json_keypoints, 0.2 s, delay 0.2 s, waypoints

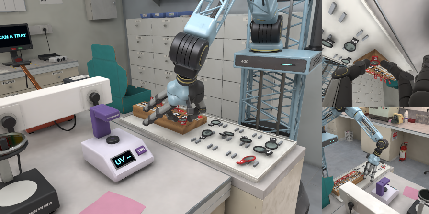R 772 -15 86, -34 -35 -88, 67 -74 4, 27, tips 0 -26 176, 30 125 157, 0 24 178, -30 124 157. Camera 1427 468 430, -70 -62 -35, -65 76 -5
{"arm": {"points": [811.8, 26.7, 191.4, 755.8, 2.7, 85.4, 787.3, -32.4, 87.1], "thumb": [0.0, -26.5, 175.8], "index": [30.3, 124.8, 156.8], "middle": [0.0, 24.1, 177.9], "ring": [-30.3, 124.3, 156.9]}}

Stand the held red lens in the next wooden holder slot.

{"arm": {"points": [834.6, 51.5, 166.0, 763.0, 10.8, 75.6, 795.7, -23.5, 77.6], "thumb": [0.0, -26.4, 175.7], "index": [30.3, 124.7, 156.9], "middle": [0.0, 23.8, 177.8], "ring": [-30.3, 124.0, 157.3]}}
